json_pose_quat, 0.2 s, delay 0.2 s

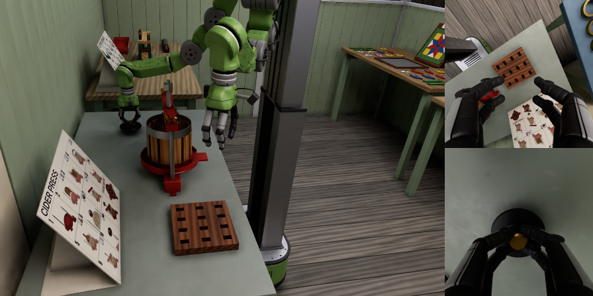R 539 -250 46, 0 0 -100, 98 17 0, 0, tips 19 -6 145, 18 6 145, -18 11 146, -18 -13 146. L 260 533 356, 0 0 -100, 54 84 0, 49, tips 19 33 147, 18 -32 147, -18 -33 147, -18 33 147. Base. Camera 430 1316 765, -19 -85 -48, -98 19 6
{"right": {"position": [0.539, -0.250, 0.046], "rotation": [0.001, -0.643, -0.766, 0.001], "gripper": 0.000, "thumb": [0.019, -0.006, 0.145], "index": [0.018, 0.006, 0.145], "middle": [-0.018, 0.011, 0.146], "ring": [-0.018, -0.013, 0.146]}, "left": {"position": [0.260, 0.533, 0.356], "rotation": [0.001, 0.279, 0.960, 0.001], "gripper": 0.049, "thumb": [0.019, 0.033, 0.147], "index": [0.018, -0.032, 0.147], "middle": [-0.018, -0.033, 0.147], "ring": [-0.018, 0.033, 0.147]}, "base": [0.000, 0.000, 0.000]}

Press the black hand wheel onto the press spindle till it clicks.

{"right": {"position": [0.534, -0.207, 0.122], "rotation": [-0.001, -0.565, -0.825, 0.000], "thumb": [0.018, 0.005, 0.139], "index": [0.018, -0.012, 0.135], "middle": [-0.018, -0.011, 0.135], "ring": [-0.018, 0.009, 0.135]}, "left": {"gripper": 0.050, "index": [0.018, -0.033, 0.146]}}
